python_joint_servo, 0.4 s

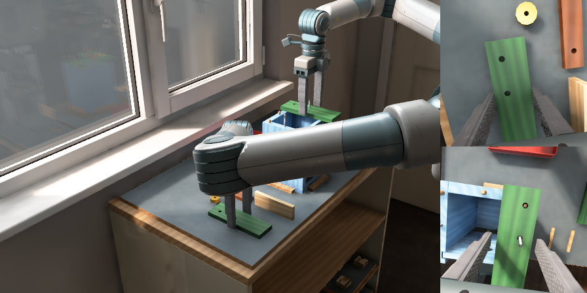R joints 104 37 -98 114 -80 86 -98, 540 -154 242, 0 0 -100, -10 -99 0, 74. L joints 82 40 -102 105 -101 75 -119, 575 209 30, 0 0 -100, -10 -100 0, 58. Torso joints 699. Base. Camera -33 1121 816, 52 -72 -45, -82 -57 -4
right.servo_j([1.809, 0.649, -1.703, 1.991, -1.393, 1.503, -1.717])
right.gripper.move(0.074)
left.servo_j([1.431, 0.707, -1.780, 1.834, -1.759, 1.310, -2.076])
left.gripper.move(0.058)
torso.move(0.699)
base.move(0.000, 0.000, 0.000)

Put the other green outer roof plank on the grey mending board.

right.servo_j([1.793, 0.651, -1.710, 1.997, -1.413, 1.492, -1.712])
left.servo_j([1.430, 0.706, -1.779, 1.832, -1.757, 1.311, -2.078])
left.gripper.move(0.074)
